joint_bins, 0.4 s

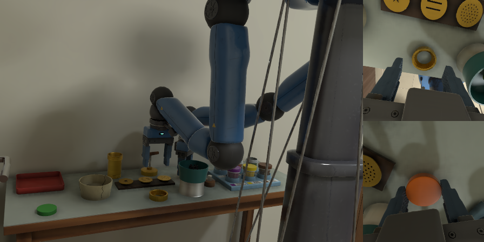R joints -47 38 44 0 -82 -7, 463 194 35, 0 0 -100, 81 -59 0, 55. L joints 27 -14 128 0 -113 -14, 312 334 120, 2 1 -100, 23 -97 -1, 66. Torso joints 740. Base. Camera -794 512 488, 96 -22 -19, -21 -97 8

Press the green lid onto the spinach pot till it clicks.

140 106 200 128 79 116 122 184 157 107 129 127 73 180 128 128 128 128
